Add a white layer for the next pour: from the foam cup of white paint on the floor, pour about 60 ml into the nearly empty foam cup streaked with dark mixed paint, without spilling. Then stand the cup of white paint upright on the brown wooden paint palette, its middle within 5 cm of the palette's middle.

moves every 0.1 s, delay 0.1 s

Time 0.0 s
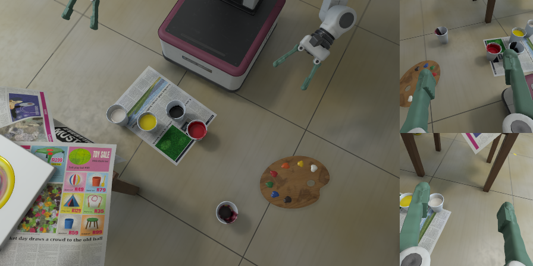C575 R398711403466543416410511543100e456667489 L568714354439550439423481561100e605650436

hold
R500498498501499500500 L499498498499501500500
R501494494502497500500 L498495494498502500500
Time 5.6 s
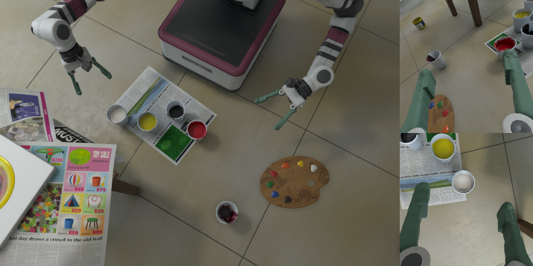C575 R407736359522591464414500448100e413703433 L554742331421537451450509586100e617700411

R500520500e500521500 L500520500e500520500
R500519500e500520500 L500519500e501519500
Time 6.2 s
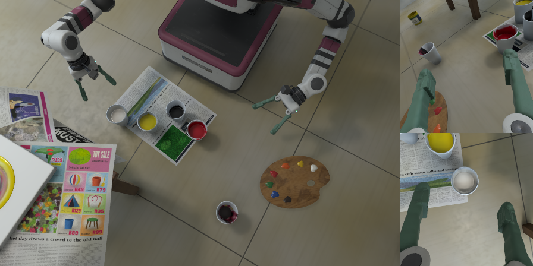C575 R407750359522591464414500448100e413717433 L554756331421537451450509586100e617714411

R500519500e500520500 L500519500e501519500
R500520500e500521500 L500520500e501520500
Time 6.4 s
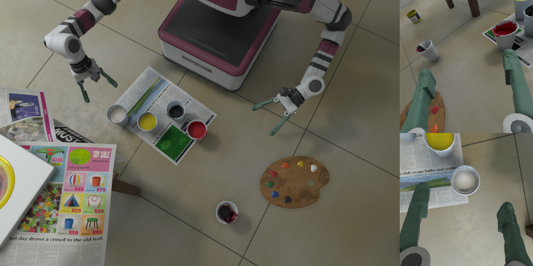C575 R407755359522591464414500448100e413721433 L554760331421537451450509586100e617718411

R500521500e500521500 L500521500e500521500
R500520500e500521500 L500521500e500520500
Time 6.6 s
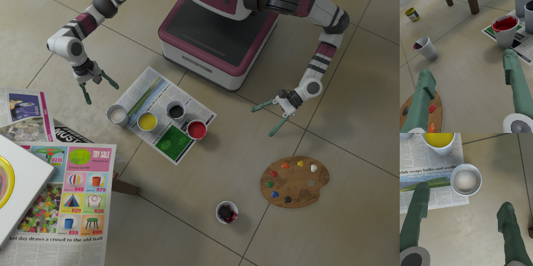C575 R407759359522591464414500448100e413726433 L554765331421537451450509586100e617723411

R500520500e500521500 L500521500e500520500
R500520500e500521500 L500520500e501520500
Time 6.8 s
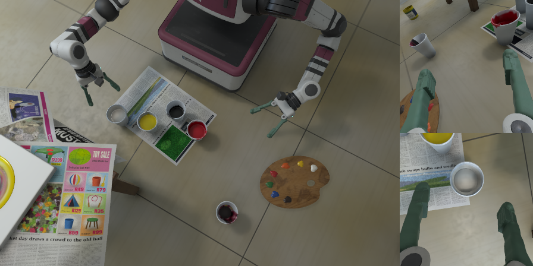C575 R407763359522591464414500448100e413731433 L554768331421537451450509586100e617728411

R500520500e500521500 L500519500e501519500
R500517500e499519500 L500517500e502517499
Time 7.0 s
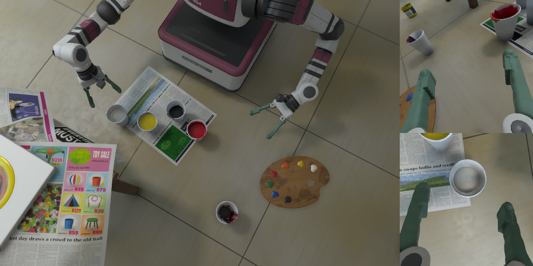C575 R407768359522591464414500448100e413735433 L554774331421537451450509586100e617732411

R500514500e498517500 L500514500e503515499
R500511500e499513500 L500511500e502512500
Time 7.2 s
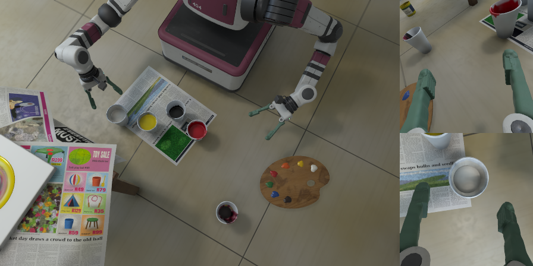C575 R407772359522591464414500448100e413740433 L554777331421537451450509586100e618736411

R500508500e500508500 L500508500e500508500
R500504500e500504500 L500505500e500504500
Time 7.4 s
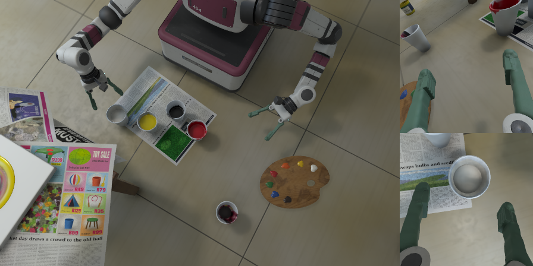C575 R407774359522591464414500448100e413743432 L554780331421537451450509586100e618739411

hold
hold
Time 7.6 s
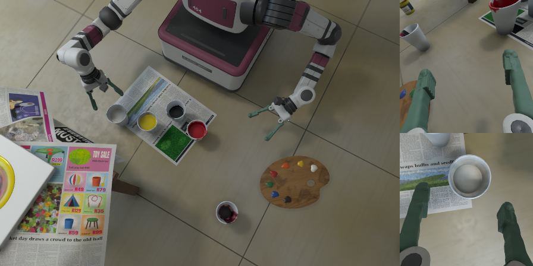C575 R407775359522591464414500448100e413744432 L554780331421537451450509586100e618740411

hold
hold
R500507499
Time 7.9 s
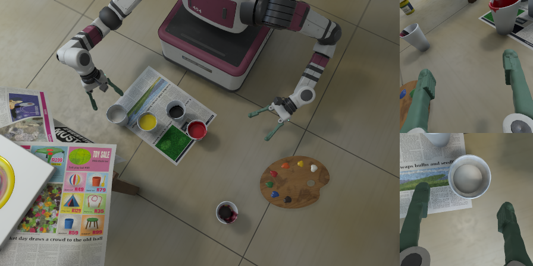C575 R407774359522591464414500448100e413744432 L554780331421537451450509586100e618740411

R501515498 L500500500
R502527496
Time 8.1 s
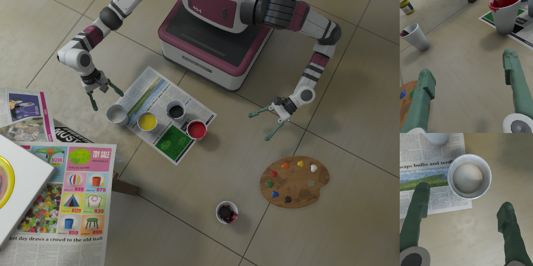C575 R407777359522591464414500448100e413744432 L554780331421537451450509586100e618740411

R503536493
R504539491500501500500
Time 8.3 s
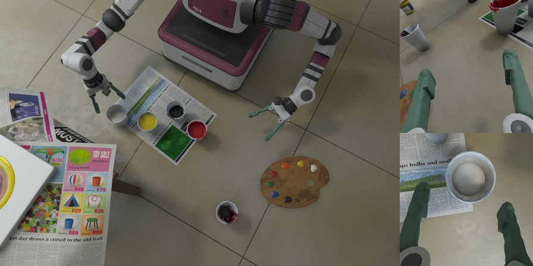C575 R407781358522591464414500448100e415746432 L554780331421537451450509586100e618740411

R505536490
R507526489
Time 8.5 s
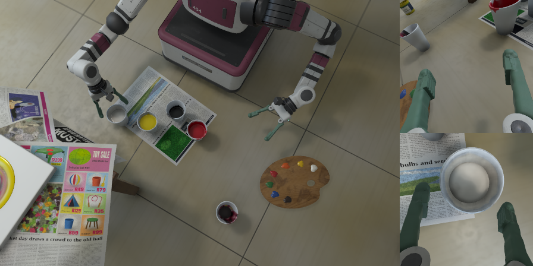C575 R409792355522591464414501449100e418749430 L554780331421537451450509586100e618740411

R507516488
R506508489
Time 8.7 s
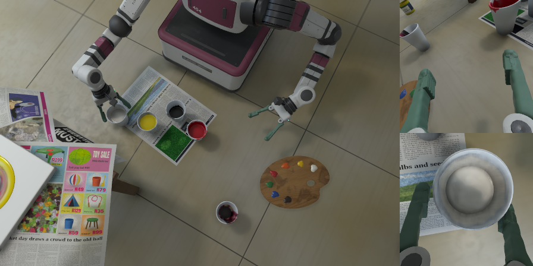C575 R410797353522591464414501449100e421750428 L554780331421537451450509586100e618740411

R506504491
R503501494
